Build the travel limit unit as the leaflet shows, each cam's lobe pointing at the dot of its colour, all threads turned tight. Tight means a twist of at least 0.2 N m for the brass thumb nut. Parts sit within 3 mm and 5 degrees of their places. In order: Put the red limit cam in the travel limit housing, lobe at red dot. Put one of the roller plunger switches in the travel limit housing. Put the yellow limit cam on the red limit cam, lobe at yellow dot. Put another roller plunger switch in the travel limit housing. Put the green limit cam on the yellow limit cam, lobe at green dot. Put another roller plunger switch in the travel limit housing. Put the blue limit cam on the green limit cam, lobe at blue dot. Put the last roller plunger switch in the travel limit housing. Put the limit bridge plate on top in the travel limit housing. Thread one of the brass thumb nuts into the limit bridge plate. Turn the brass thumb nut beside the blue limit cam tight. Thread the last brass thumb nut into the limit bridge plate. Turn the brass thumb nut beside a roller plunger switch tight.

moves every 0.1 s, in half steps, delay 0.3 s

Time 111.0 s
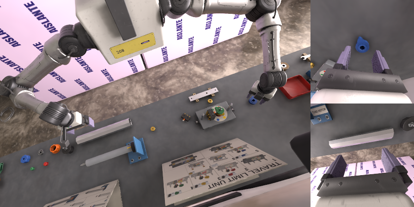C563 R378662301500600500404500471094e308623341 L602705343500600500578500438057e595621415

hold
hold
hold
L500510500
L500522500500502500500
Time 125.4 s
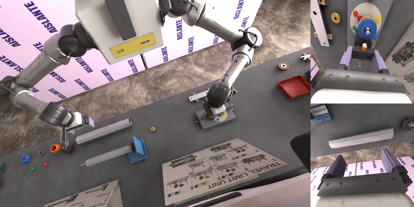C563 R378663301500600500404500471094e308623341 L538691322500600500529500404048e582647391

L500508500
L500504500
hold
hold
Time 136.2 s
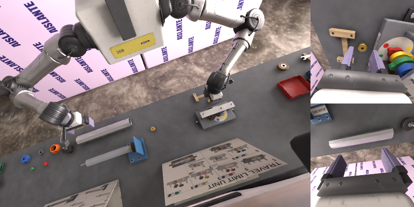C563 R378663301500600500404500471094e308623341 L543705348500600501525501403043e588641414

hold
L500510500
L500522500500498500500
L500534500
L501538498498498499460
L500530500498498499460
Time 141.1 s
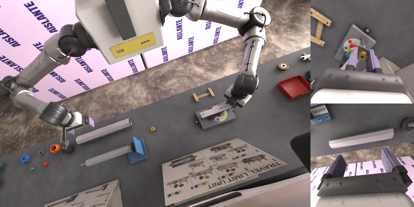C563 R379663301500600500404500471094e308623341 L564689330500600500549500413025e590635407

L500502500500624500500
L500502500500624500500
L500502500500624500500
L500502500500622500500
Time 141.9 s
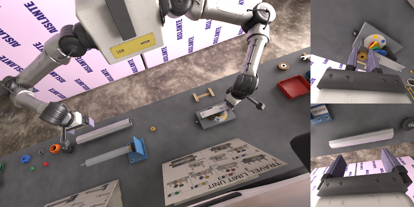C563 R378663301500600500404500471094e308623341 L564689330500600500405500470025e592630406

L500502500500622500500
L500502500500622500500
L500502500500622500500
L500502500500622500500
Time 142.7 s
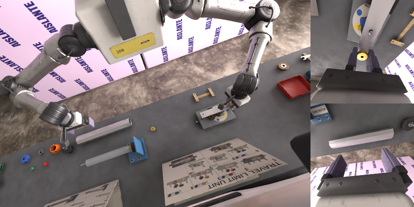C563 R378663301500600500404500471094e308623341 L564689330500600500491500600025e593626405

L500500500500622500500
L500500500500622500500
L500500500500622500500
L500500500500616500510e504488495
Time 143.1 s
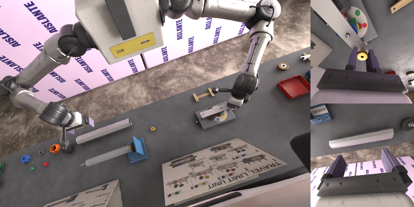C563 R378663301500600500404500471094e308623341 L564689330500600500564500577025e593625404

L500500500500578500500
L500500500500536500500
hold
L500500500500502500500
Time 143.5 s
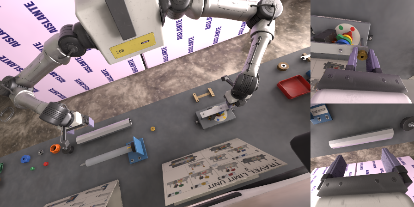C563 R379663301500600500404500471094e308623341 L564689330500600500600500509031e594623404

hold
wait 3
L500500500500452500500
L500500500500404500500
L500500500500382500500
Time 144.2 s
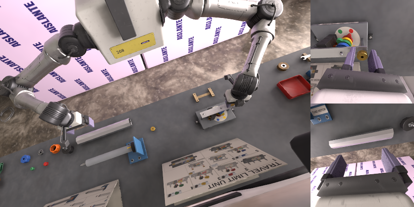C563 R378663301500600500404500471094e308623341 L564689330500600500600500507035e594623404

L500500500500382500500
L500500500500382500500
L500500500500382500500
L498500499500380500500
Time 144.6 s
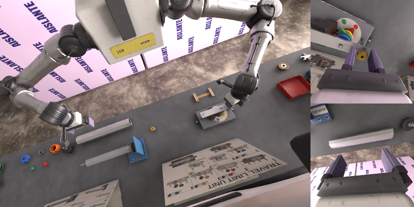C563 R378663301500600500404500471094e308623341 L564689330500600500575500567035e594624404

L498500499500382500500e500500500
L500500500500382500500
L502500501500382500500
L499502502500382500500
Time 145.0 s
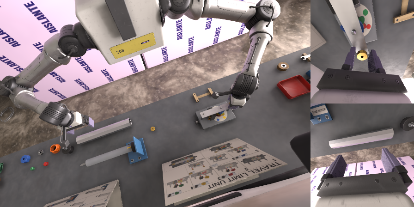C563 R378663301500600500404500471094e308623341 L564689330500600500498500600035e593626405

L500500500500382500500
L500500500500380500500
L500500500500380500500
L500500500500382500500
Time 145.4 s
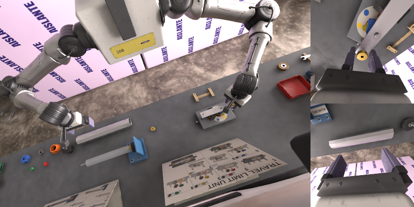C563 R378663301500600500404500471094e308623341 L564689330500600500416500555035e593627405

L500500500500382500500
L500500500500382500500
L500500500500382500500
L500500500500382500500e499506502
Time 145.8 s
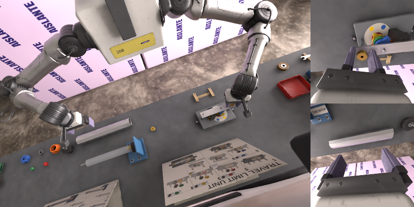C563 R378663301500600500404500471094e308623341 L564689330501600500404501471035e592630406

L500500500500382500500
L500500500500382500500
L500500500500382500500
L500500500500382500500
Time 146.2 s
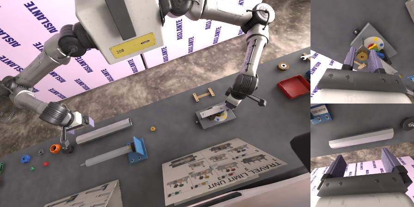C563 R378663301500600500404500471094e308623341 L564689330500600500460501408035e591632406

L500500500500390500465
L500500500500424500500
L500500500500464500500
hold
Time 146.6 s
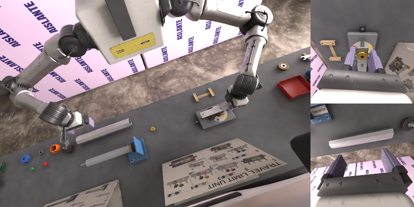C563 R378662301500600500404500471094e308623341 L564689330500600501542501409035e590635407

hold
hold
hold
hold
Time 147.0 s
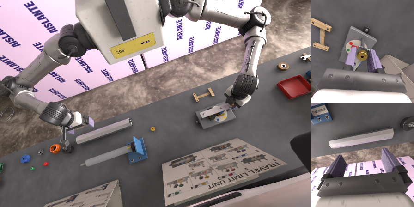C563 R378663301500600500404500471094e308623341 L564689330500600501556501417026e590635407

hold
L500500500500548500500
L500500500498596499500e505484497
L500500500500618500500
L500500500500618500500
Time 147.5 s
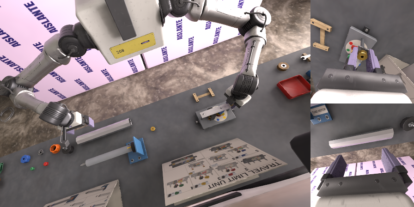C563 R378663301500600500404500471094e308623341 L564689330500600501535501406025e590635407

L500500500500618500500
L500500500500618500500
L500502500500620500500
L500502500500620500500
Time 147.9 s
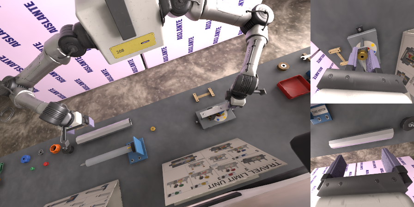C563 R378663301500600500404500471094e308623341 L564689330500600500452501413025e591632406

L500502500500618500500
L500502500500618500500e505484497
L500502500500620500500
L500502500500620500500
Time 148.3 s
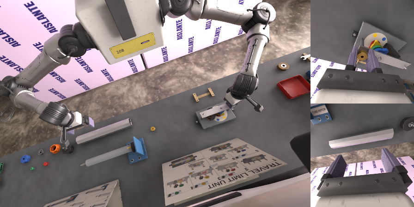C563 R378663301500600500404500471094e308623341 L564689330501600500402500480025e592630406

L500502500500618500500
L500502500500618500500
L500502500500618500500
L500502500500620500500
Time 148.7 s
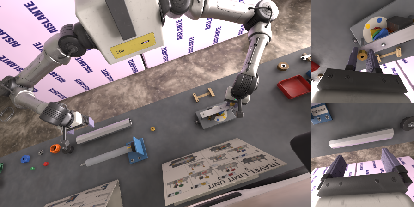C563 R379663301500600500404500471094e308623341 L564689330500600500416500554025e593627405

L500502500500620500500
L500502500500620500500
L500502500500618500500
L500502500500618500500
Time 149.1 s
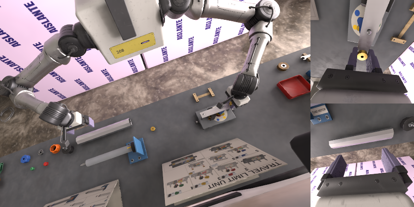C563 R378663301500600500404500471094e308623341 L564689330500600500498500600025e593626405

L500502500500618500500e502490494
L500502500500618500500
L500502500500620500500
L500502500500612500510
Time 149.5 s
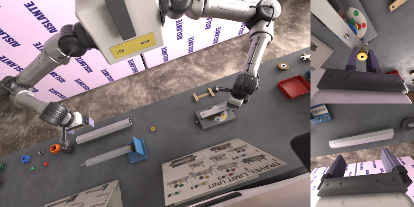C563 R378663301500600500404500471094e308623341 L564689330500600500567500574025e594624404

L500502500500576500500
L500502500500536500500
L500502500500512500500
hold
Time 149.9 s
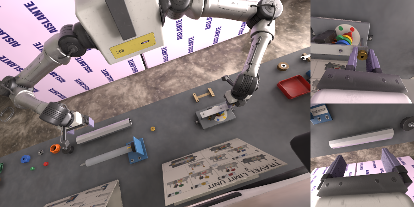C563 R378663301500600500404500471094e308623341 L564689330500600500600500509025e594623404

hold
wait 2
L500500500500452500500
L500500500500404500500
L500500500500382500500
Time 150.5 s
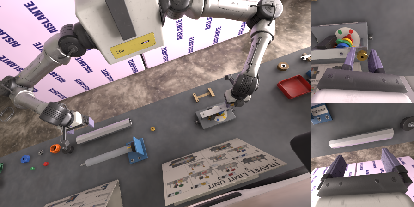C563 R378663301500600500404500471094e308623341 L564689330500600500600500504035e594623404

L500500500500382500500e500500500
L500500500500382500500
L500498500500382500500
L500500500500382500500
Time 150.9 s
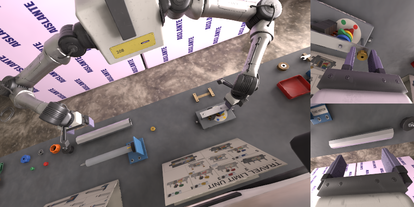C563 R378663301500600500404500471094e308623341 L564690330499600500577500564035e594624404

L498500499500382500500
L500500500500380500500
L500500500500382500500
L500500500500382500500
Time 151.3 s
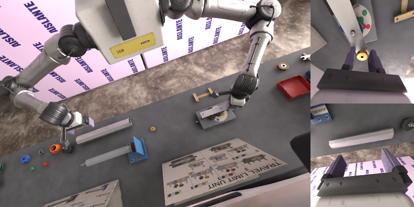C563 R378663301500600500404500471094e308623341 L564689330500600500501500600035e593625405

L500500500500382500500
L500500500500382500500
L500500500500382500500
L500500500500382500500e498504499
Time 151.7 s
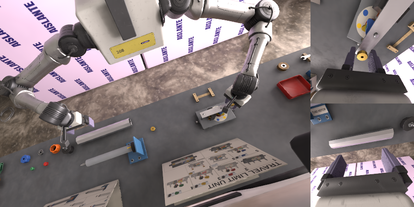C563 R378663301500600500404500471094e308623341 L564689330500600499424500565035e593628406

L500500500500382500500
L500500500500382500500
L499502502500382500500
L500500500500382500500
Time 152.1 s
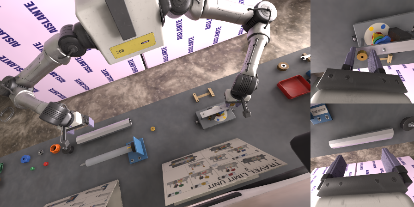C563 R378663301500600500404500471094e308623341 L564689330501600500401501485035e592629406

L500500500500382500500
L500500500500382500500
L500500500500382500500
L500500500500380500500e497506503
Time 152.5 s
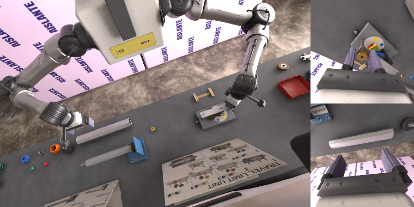C563 R378663301500600500404500471094e308623341 L564689330501600500457501410035e591632406

L500500500500388500465
L500500500498424499500
L500500500500464500500
hold
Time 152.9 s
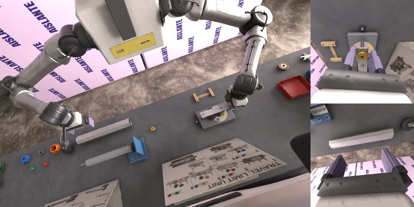C563 R378662301500600500404500471094e308623341 L564689330500600501539501408035e590634407

L500500500
hold
hold
hold
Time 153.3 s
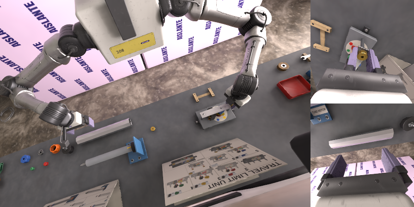C563 R378663301500600500404500471094e308623341 L564689330500600501554501416025e590635407

hold
L500500500500548500500
L500500500500596500500
L500500500500618500500
L500500500500618500500
L500500500500618500500
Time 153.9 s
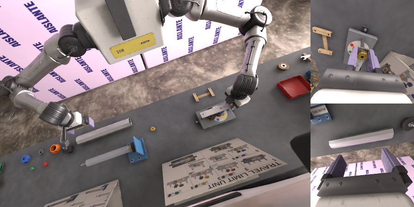C563 R378663301500600500404500471094e308623341 L564689330500600501512501401025e590634407

L500500500500620500500
L500500500500620500500
L500500500500620500500
L500500500500618500500e505484497
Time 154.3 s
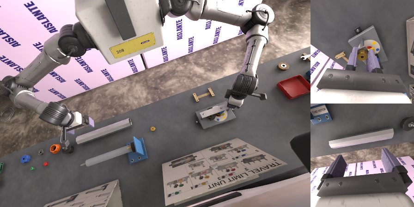C563 R378663301500600500404500471094e308623341 L564689330501600500432501427025e591631406

L500500500500620500500
L500500500500618500500
L500500500500618500500
L500500500500618500500
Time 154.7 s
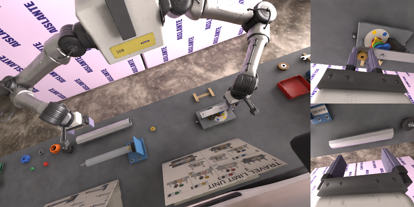C563 R379663301500600500404500471094e308623341 L564689330501600500400501494025e592629406

L500500500500620500500
L498500499500620500500
L498500499500620500500
L500500500500618500500
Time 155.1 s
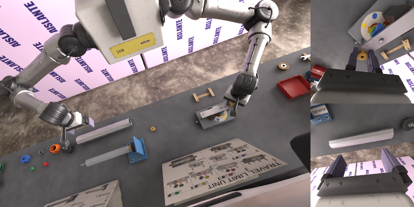C563 R379663301500600500404500471094e308623341 L564689330500600499431501572025e593627405

L500500500500618500500
L500500500500618500500e503486493
L500500500500620500500
L500500500500620500500
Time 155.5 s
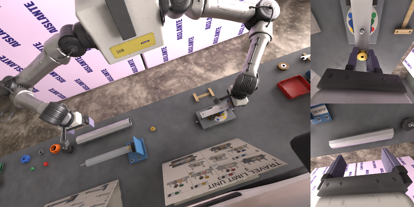C563 R378663301500600500404500471094e308623341 L564690330500600499511501599025e593626405

L500500500500618500500
L500500500500618500500
L500500500500612500510
L500500500500576500500
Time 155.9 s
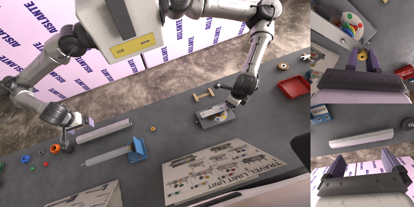C563 R378663301500600500404500471094e308623341 L564690330499600500583501556025e594624404

L500500500500536500500
hold
L500500500500502500500
hold
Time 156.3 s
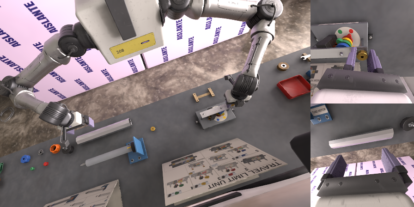C563 R378663301500600500404500471094e308623341 L564690330499600500600501502035e594623404

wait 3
L500500500500452500500
L500500500500404500500
L499502502500382500500
L500500500500382500500
